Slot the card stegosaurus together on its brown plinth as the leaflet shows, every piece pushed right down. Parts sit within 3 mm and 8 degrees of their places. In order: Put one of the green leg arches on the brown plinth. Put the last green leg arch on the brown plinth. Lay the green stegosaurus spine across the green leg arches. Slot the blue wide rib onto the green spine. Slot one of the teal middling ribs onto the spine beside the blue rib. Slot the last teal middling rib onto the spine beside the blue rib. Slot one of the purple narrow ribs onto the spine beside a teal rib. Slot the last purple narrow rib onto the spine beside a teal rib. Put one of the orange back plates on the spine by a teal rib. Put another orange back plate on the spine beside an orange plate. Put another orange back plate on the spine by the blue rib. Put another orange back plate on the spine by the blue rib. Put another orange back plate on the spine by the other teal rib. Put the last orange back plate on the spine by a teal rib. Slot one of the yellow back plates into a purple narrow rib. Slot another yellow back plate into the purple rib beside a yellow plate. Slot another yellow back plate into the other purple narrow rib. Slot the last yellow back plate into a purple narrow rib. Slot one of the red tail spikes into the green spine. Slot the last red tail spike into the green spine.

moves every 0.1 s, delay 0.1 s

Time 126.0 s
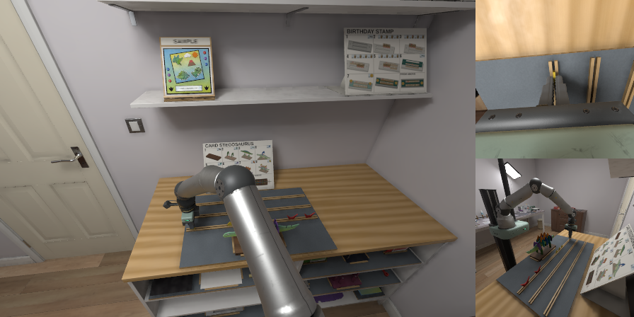C533 R448689388500600500488500599003e501578336

R501498500
R501489500
R502478499
R515471495
R531469489
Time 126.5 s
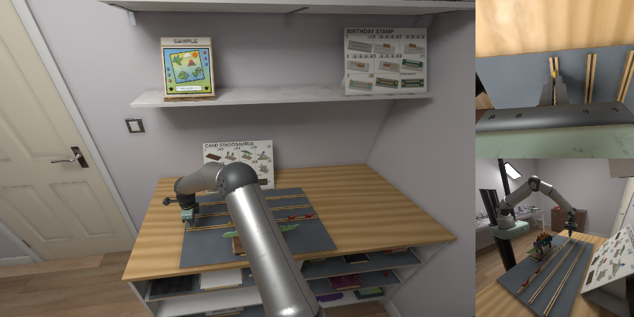C533 R451681387500600500488500599003e504571333

R542470484
R547472482
R550474482
R552475481
R552476481
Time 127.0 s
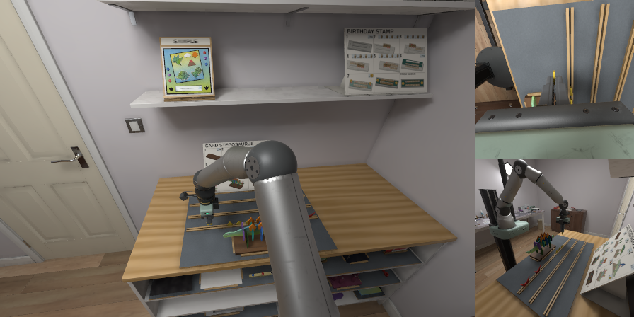C533 R477665377500600501488499599003e522551321

R552478481
R550481482
R546484483499500500500
R538489486
R530495489
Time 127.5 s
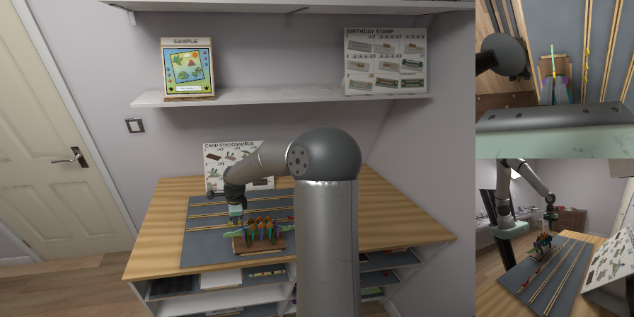C533 R503655368499600500488500599003e535539306

R518502494
R507507498
R502506500
hold
R500500499
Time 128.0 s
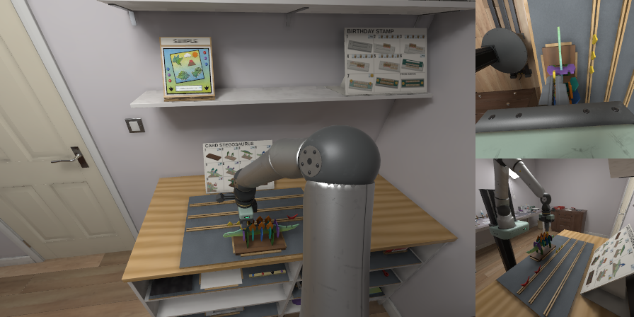C533 R508657366500600500488500599003e537538305

hold
hold
R500501500
R500503501
R500504501
R500505500
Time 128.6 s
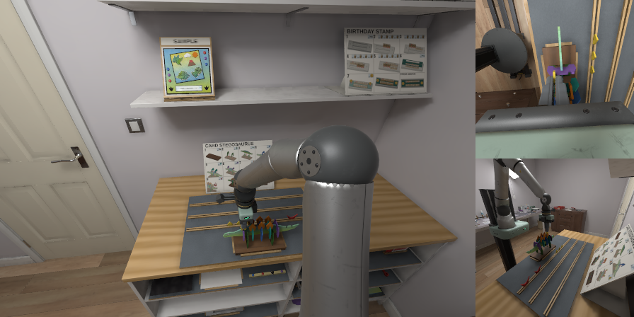C533 R508658366500600500488500599003e537539305

R500505499
R500505500
R500505500
R500505500
R500505500
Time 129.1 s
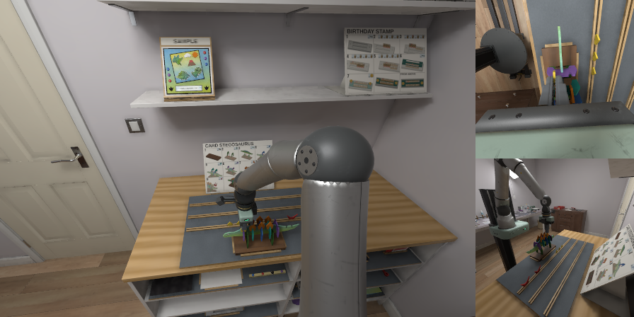C533 R508661366500600500488500599003e537540307

R500505500
R500505500
R500504500
R500503500
R500503500
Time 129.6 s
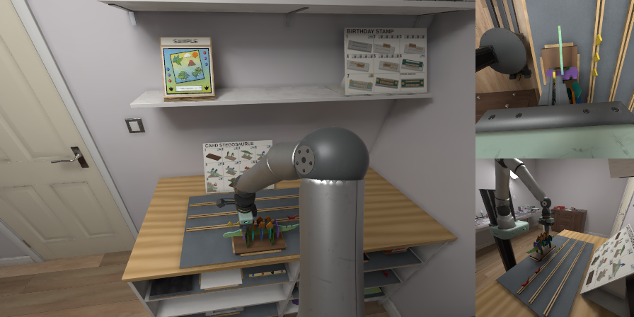C533 R508663366500600500488500599003e537540309

hold
R500501500
hold
hold
R500501500500500500512
hold
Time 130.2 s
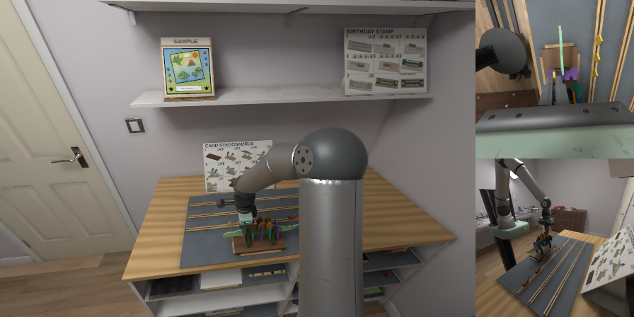C533 R508664366500600500488500599009e537541309

hold
hold
R500494500
R500484500
R496479507
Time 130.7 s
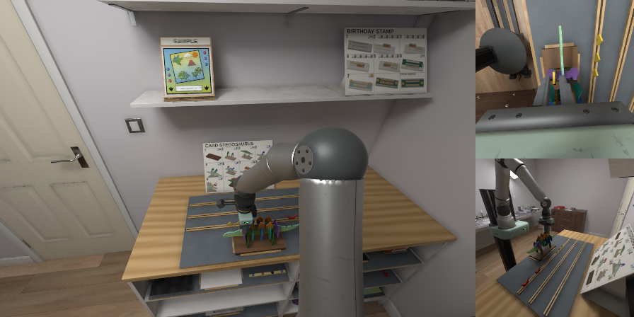C533 R508662366500600500488500599015e537539307

R489482519
R483495529
R480510537
R479523539
R480532535
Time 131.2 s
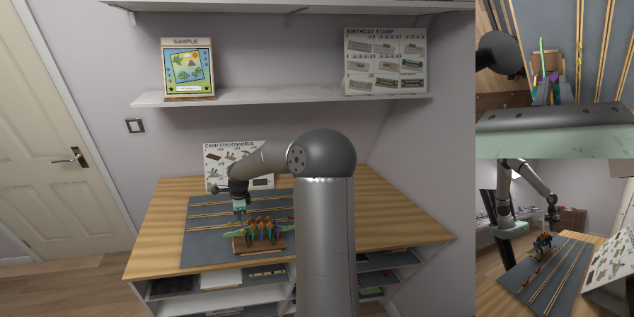C533 R500659380500600500488500599015e533548319

R484535529
R488536522
R492533514
R496528507
R498521503
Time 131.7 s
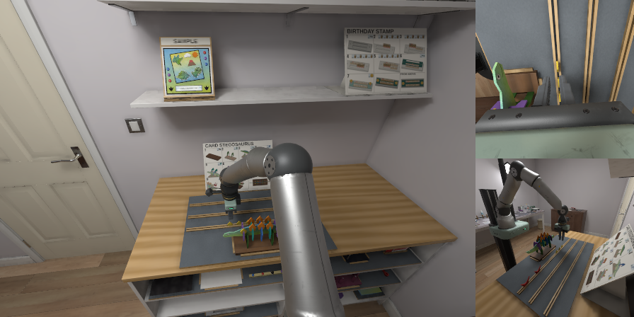C533 R493678392500600499488501599015e528562333

R499514501
R500508501
hold
hold
hold
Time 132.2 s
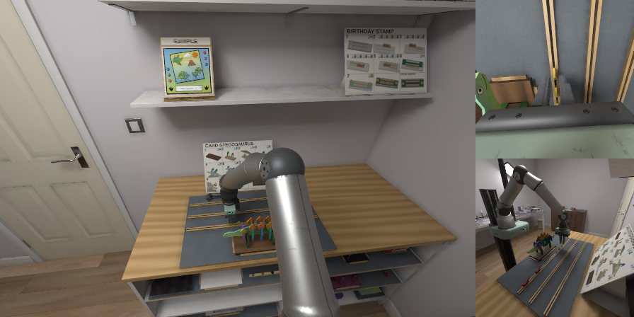C533 R493684393500600500488500599015e527565335

R500507499
R500513500
R500513500
R500509500
R500505499
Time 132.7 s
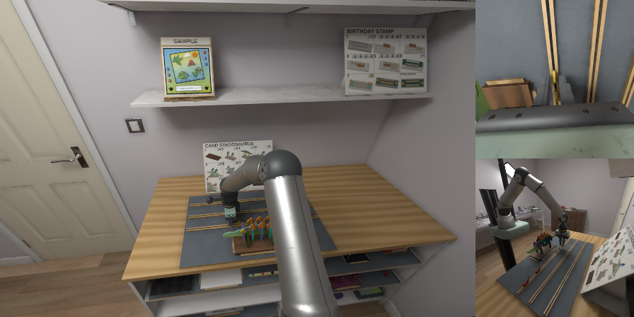C533 R493689393500600500488500599015e527567337

R500502500500500500485
hold
hold
hold
R499498500
R499488500
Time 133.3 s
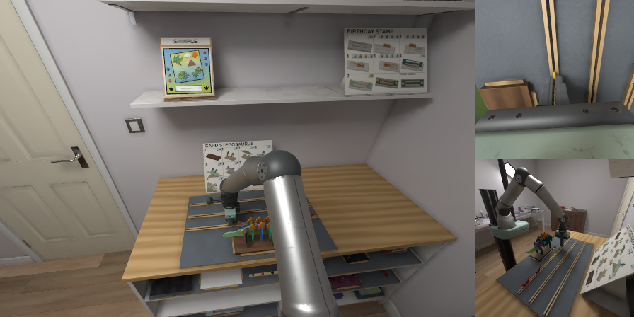C533 R493689393500600500488500599003e527567337

R500476499
R503464497
R506457493
R512453485
R517453476
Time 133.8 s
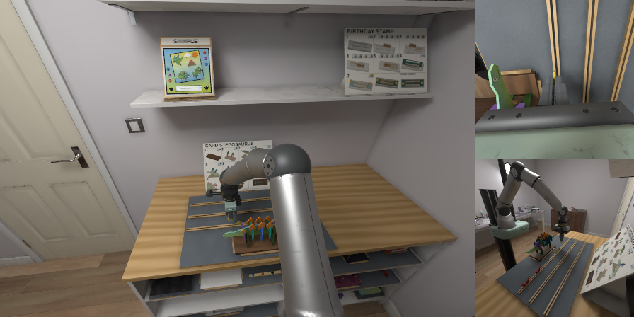C533 R495671390500600500488500599003e531555326

R521460471
R522470470
R520484473
R516495477
R509503487
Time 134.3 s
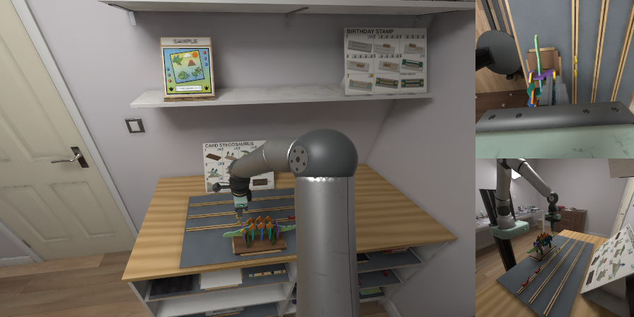C533 R505655375500600500488500599003e537541310

R504507496
R501506500
R500503500
hold
hold
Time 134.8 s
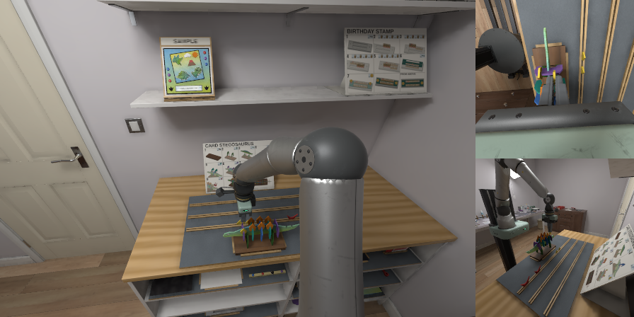C533 R507657373500600500488500599003e537541310

hold
R500501500
R500502500
R500504500
R500504500
R500505500
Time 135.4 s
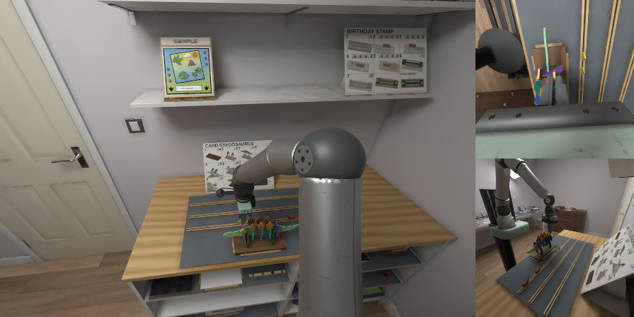C533 R507659373500600500488500599003e537542311

R500505500
R500505500
R500505500
R500505500
R500505500
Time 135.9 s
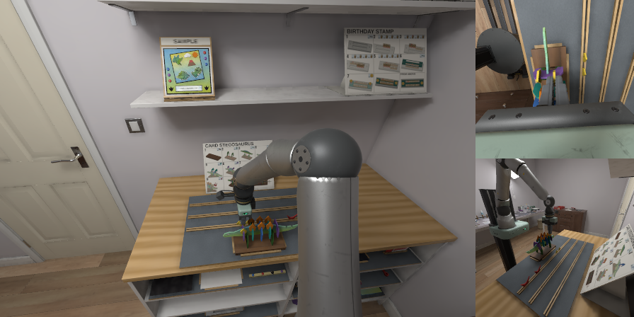C533 R507661373500600500488500599003e537543312

R500505500
R500504500
R500504500
R500503500
hold
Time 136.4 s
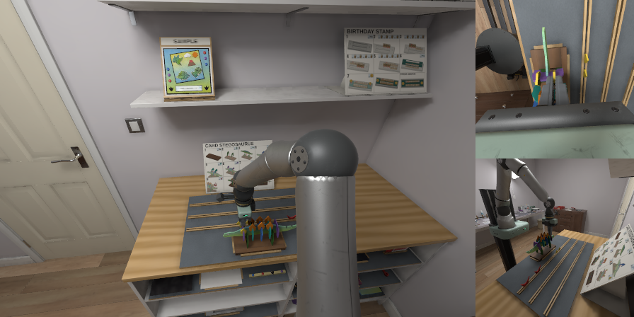C533 R507664373500600500488500599003e537544313

R500501500
hold
hold
R500501500500500500512
hold
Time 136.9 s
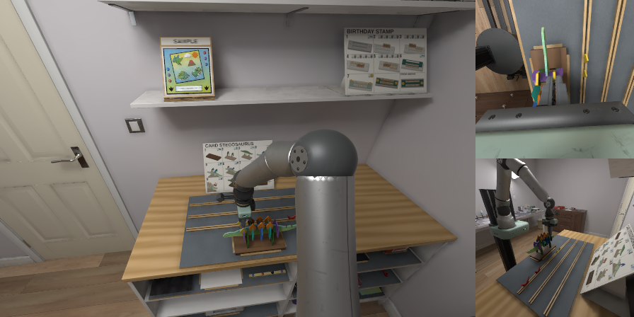C533 R507664373500600500488500599005e537544314

hold
hold
R500498500
R500489500
R500481503
R498486516
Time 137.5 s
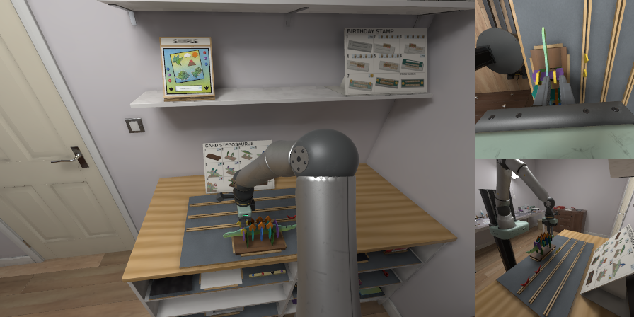C533 R507661373500600500488500599015e537542311

R495499530
R494517537
R494531535
R496538528
R497539520
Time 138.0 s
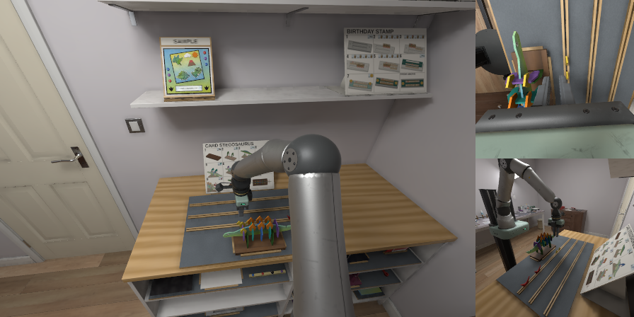C533 R505668390500600499488501599015e535555327

R498533511
R499527506
R500518502
R500512500
R500506500
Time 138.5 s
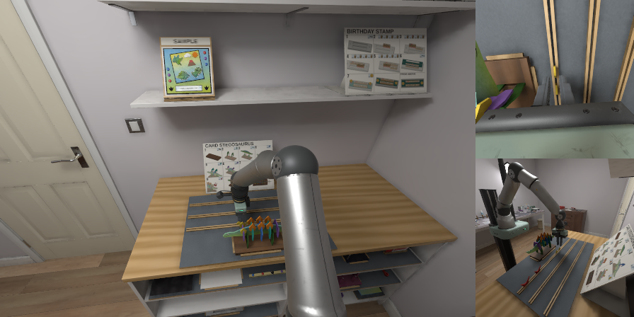C533 R504682394500600500488500599015e534563334

R500502500
hold
hold
R500506500
R500513500
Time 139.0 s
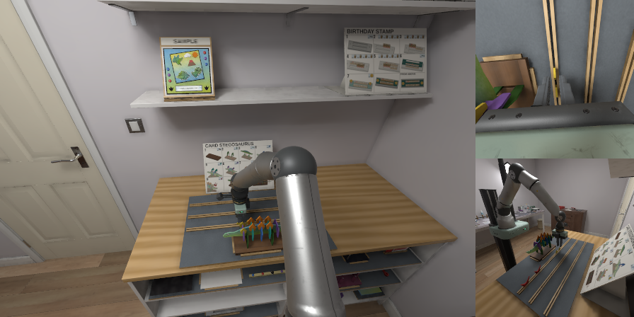C533 R504685394500600500488500599015e533564335

R500513500
R500510500
R500505500
R500501500500500500485
R500500500
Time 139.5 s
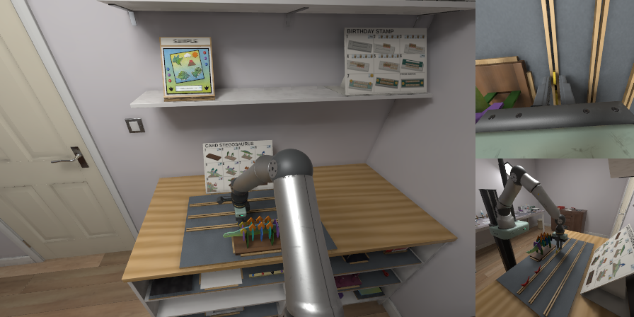C533 R504689394500600500488500599003e533566337

hold
hold
R500498500
R500488500
R500476500
R502465499
